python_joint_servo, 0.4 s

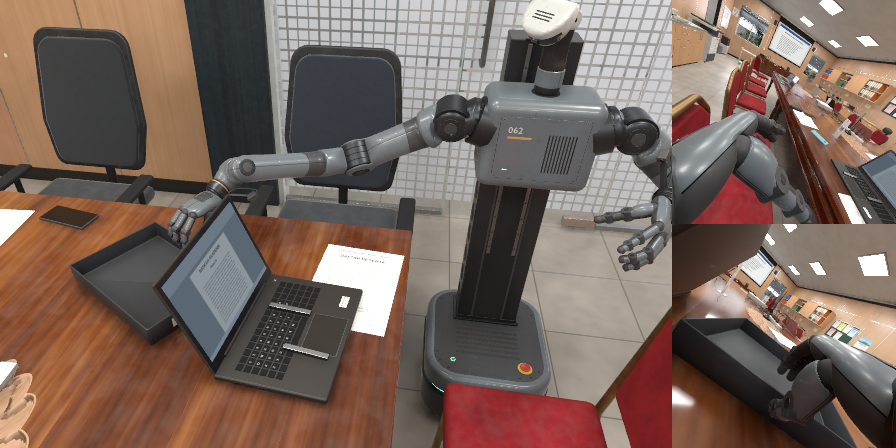R joints -9 56 46 64 76 -42 -35, 392 -857 61, 43 -22 -87, 78 -40 49, 38, tips 17 19 124, 26 73 125, 6 74 125, -15 75 121. L joints 1 48 11 134 -107 55 -115, 458 101 248, 16 -90 -41, -99 -17 -1, 96, tips 17 13 122, 29 -106 124, 6 -107 125, -18 -107 121. Torso joints 546. Camera 1390 -298 874, -81 -15 -57, -17 98 0
right.servo_j([-0.154, 0.976, 0.805, 1.122, 1.320, -0.731, -0.605])
right.gripper.move(0.038)
right.move_thumb(0.017, 0.019, 0.124)
right.move_index(0.026, 0.073, 0.125)
right.move_middle(0.006, 0.074, 0.125)
right.move_ring(-0.015, 0.075, 0.121)
left.servo_j([0.014, 0.830, 0.183, 2.343, -1.875, 0.957, -2.003])
left.gripper.move(0.096)
left.move_thumb(0.017, 0.013, 0.122)
left.move_index(0.029, -0.106, 0.124)
left.move_middle(0.006, -0.107, 0.125)
left.move_ring(-0.018, -0.107, 0.121)
torso.move(0.546)

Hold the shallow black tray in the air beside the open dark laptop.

right.servo_j([-0.124, 0.950, 0.792, 1.067, 1.346, -0.705, -0.684])
right.move_thumb(0.016, 0.019, 0.124)
left.servo_j([0.013, 0.830, 0.183, 2.343, -1.875, 0.956, -2.004])
